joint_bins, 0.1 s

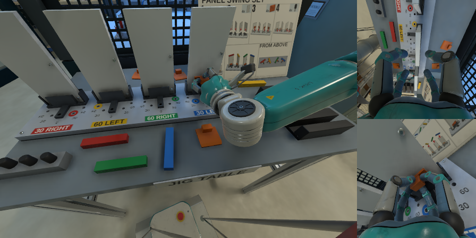R joints 36 43 -87 114 -40 -96 -72, 445 -234 78, 96 -21 -17, -17 3 -99, 14, tips 0 -12 123, 19 0 123, 0 16 123, -19 0 123. L joints 100 25 -76 57 -77 96 88, 535 57 308, -6 -1 -100, 82 57 -5, 52, tips 0 32 123, 32 0 123, 0 -33 123, -33 0 123. Torso joints 498. Base. Head -21 49. Camera 149 -28 285, 62 -24 -75, -36 -93 0

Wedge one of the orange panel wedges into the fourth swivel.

128 128 128 128 128 128 128 36 128 126 128 130 128 128 128 129 128 126 128 128 128 128 128 128 128 128 128 105 128 128 128 128 128 128 128 128 128 128 128 128 128 128 128 128 128 128
